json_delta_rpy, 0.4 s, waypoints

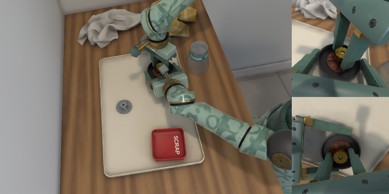R 566 -103 53, 0 0 -100, 77 -64 0, 37. L 564 -99 34, 35 -86 -38, -93 -38 0, 94. Base. Camera 507 467 766, 12 -52 -84, -99 -7 -9

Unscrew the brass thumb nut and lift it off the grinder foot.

{"right": {"position": {"x": -0.8, "y": 0.2, "z": -0.4}, "rotation": {"roll": 0.2, "pitch": -0.3, "yaw": -49.6}}, "left": {"position": {"x": -0.1, "y": 0.4, "z": 0.7}, "rotation": {"roll": -0.1, "pitch": -0.1, "yaw": 0.0}, "grip": 0.76}, "base": {"forward": -0.1, "left": 0.0, "turn_left": 0.0}}
